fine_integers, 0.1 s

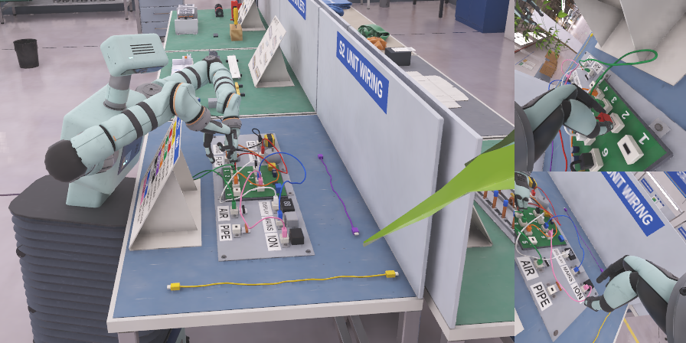R 483 -252 1054, 4 2 -100, 82 57 4, 19, tips 13 17 105, 13 61 105, 5 36 62. L 424 141 855, 9 2 -100, -26 97 0, 7, tips 12 -25 104, 13 -52 105, 5 -38 53. Base. Camera 824 -1625 1660, -16 89 -42, 99 17 -2
48275,-25202,105425,14389,27641,554,1883,1272,1734,10479,1300,6111,10520,536,3644,6224,42401,14137,85455,-3996,30277,145,743,1219,-2486,10413,1285,-5209,10530,541,-3768,5283,0,0,0

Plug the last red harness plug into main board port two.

48312,-25188,105421,14389,27641,552,1855,1286,1737,10483,1299,6103,10517,534,3653,6163,42448,14173,85271,-3999,30294,130,0,1426,-4162,9871,1586,-3557,9924,536,-3765,5328,1,1,2
